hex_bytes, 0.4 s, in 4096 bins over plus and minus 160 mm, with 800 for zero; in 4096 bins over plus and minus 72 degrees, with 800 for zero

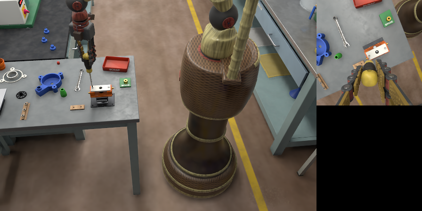R -298 849 1052, -1 100 1, 96 1 -29, 31. Base. Camera 1974, 1 74 67, 100 -2 0

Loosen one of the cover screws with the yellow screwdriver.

7F37D87FD821800294FF7800800800
